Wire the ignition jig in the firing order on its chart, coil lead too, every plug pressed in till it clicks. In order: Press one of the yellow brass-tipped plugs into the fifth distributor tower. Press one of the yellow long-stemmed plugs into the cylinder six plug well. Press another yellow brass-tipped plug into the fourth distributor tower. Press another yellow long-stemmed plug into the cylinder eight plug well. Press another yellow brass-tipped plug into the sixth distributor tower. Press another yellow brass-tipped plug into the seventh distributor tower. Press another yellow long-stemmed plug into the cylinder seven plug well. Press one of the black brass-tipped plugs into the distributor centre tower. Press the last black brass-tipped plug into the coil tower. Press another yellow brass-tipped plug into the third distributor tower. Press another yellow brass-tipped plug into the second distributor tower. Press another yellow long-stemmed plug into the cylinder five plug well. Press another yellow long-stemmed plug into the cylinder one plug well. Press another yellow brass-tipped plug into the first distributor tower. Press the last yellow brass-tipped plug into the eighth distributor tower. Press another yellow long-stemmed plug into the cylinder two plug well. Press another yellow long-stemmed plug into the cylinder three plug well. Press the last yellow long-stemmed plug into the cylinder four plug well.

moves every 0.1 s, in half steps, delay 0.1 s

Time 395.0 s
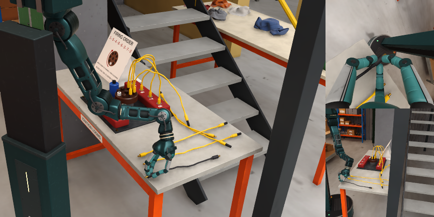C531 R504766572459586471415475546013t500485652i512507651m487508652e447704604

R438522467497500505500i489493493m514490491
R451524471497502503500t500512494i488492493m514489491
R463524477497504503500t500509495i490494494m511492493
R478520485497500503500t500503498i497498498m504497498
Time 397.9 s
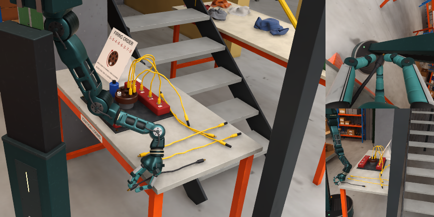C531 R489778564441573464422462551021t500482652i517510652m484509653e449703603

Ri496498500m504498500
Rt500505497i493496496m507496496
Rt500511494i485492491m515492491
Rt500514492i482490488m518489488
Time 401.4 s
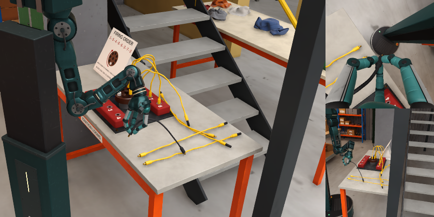C531 R481732604480595475410492543010t500487651i512507651m488507651e423710610

R473458588526500474500
R479472594529502478500
R485488599531504484500
R489500600530504488500
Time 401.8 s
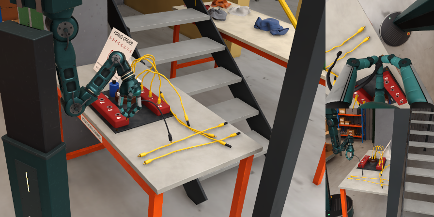C531 R476723622499600492409502542010t500487651i512507651m488507651e418710611

R493508601527504491500
R494512603523506494500
R492514603521506494500
R488516602520506497500
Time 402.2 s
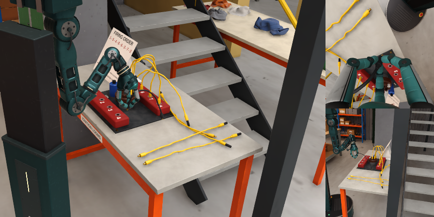C531 R474724643506599510411501545010t500487651i512507651m488507651e418710612

R485516601518506497500
R483516600516506498500
R479516601514506498500
R476518599512506497500
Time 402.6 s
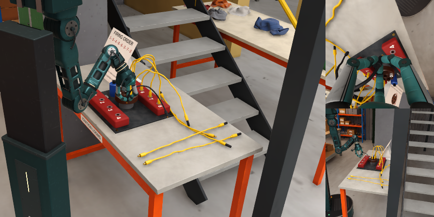C531 R471727664509597521413497549010t500487651i511507651m488507651e420710617

R474516598510506497500
R474516598509506496500
R472512598507508494500
R472510598505508495500
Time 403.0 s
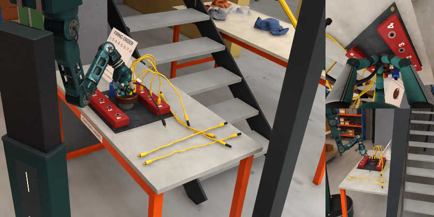C531 R466731685512595527415496553010t500487651i511507651m488507651e421708626

R474508600504508493500
R476506599501508489500
R482504596499510488500
R488502588495510487500
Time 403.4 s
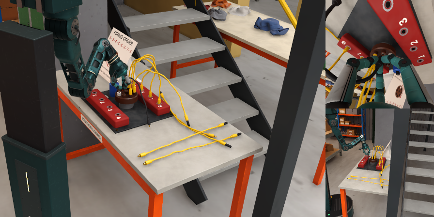C531 R461733705519594528418500558010t500487651i511507651m488507651e421704640

R498506573490510486500
R505510557486510487500
R510516537487508489500
R512516522487506491500
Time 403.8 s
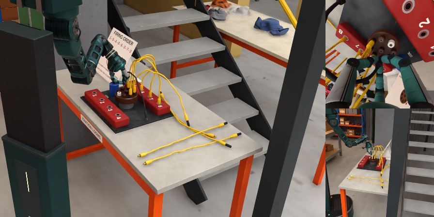C531 R460734721530593520424511563010t500487651i511507651m488507651e420695656

R510514508490504494500
R509508502493504496500
R506506498
R502504499498502499500
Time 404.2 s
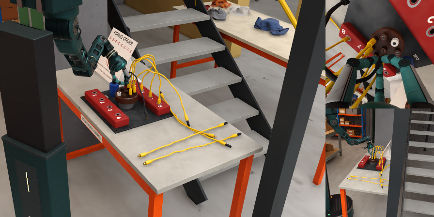C531 R463737723536593512427520565010t500487651i511507651m488507651e421690663

hold
hold
hold
Rt500523486m529482477
Rm529482477
